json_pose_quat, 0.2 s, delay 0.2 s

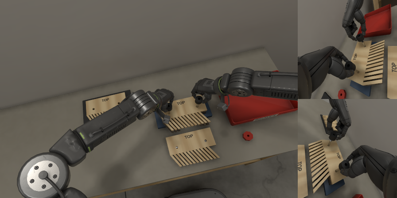R 546 -64 130, -8 9 -99, 74 67 0, 12, tips 13 22 105, 13 56 105, 5 37 53, -8 35 47, -18 34 43. L 542 59 129, -8 -9 -99, -75 66 0, 13, tips 12 -22 104, 13 -57 105, 5 -38 53, -9 -35 47, -18 -35 43. Base. Camera 253 107 814, 44 3 -90, -17 -98 -11
{"right": {"position": [0.546, -0.064, 0.130], "rotation": [0.053, -0.405, -0.912, -0.026], "gripper": 0.012, "thumb": [0.013, 0.022, 0.105], "index": [0.013, 0.056, 0.105], "middle": [0.005, 0.037, 0.053], "ring": [-0.008, 0.035, 0.047], "little": [-0.018, 0.034, 0.043]}, "left": {"position": [0.542, 0.059, 0.129], "rotation": [0.054, 0.409, -0.911, 0.024], "gripper": 0.013, "thumb": [0.012, -0.022, 0.104], "index": [0.013, -0.057, 0.105], "middle": [0.005, -0.038, 0.053], "ring": [-0.009, -0.035, 0.047], "little": [-0.018, -0.035, 0.043]}, "base": [0.000, 0.000, 0.000]}

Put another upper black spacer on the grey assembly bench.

{"right": {"position": [0.608, -0.063, 0.140], "rotation": [0.054, -0.404, -0.913, -0.026], "gripper": 0.000, "thumb": [0.014, 0.037, 0.100], "index": [0.014, 0.044, 0.101], "ring": [-0.009, 0.035, 0.047], "little": [-0.018, 0.035, 0.043]}, "left": {"position": [0.605, 0.060, 0.138], "rotation": [0.054, 0.408, -0.911, 0.025], "gripper": 0.000, "thumb": [0.014, -0.036, 0.101], "index": [0.015, -0.044, 0.102], "little": [-0.018, -0.034, 0.043]}}
